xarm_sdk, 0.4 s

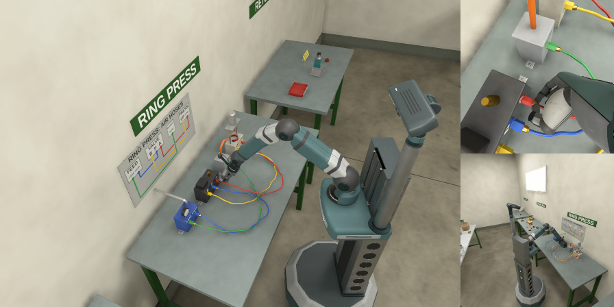R 648 -223 50, 64 35 -69, -31 -70 -65, 0, tips 17 36 107, 18 56 109, 7 45 63. Base. Camera 453 1008 1473, 7 -71 -70, -100 -4 -7
arm.set_servo_cartesian([648.4, -223.2, 49.9, -136.7, -19.5, -41.6])
arm.set_gripper_position(0)
arm.move_thumb(17.2, 35.9, 106.6)
arm.move_index(18.3, 56.5, 109.1)
arm.move_middle(6.6, 44.6, 63.1)
base.move(0.0, 0.0, 0.0)

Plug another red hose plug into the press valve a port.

arm.set_servo_cartesian([649.4, -221.2, 49.8, -136.5, -20.3, -41.4])
arm.move_thumb(21.8, 60.7, 87.8)
arm.move_index(24.6, 31.4, 88.3)
arm.move_middle(6.6, 44.6, 63.0)
base.move(0.3, 0.0, 0.0)
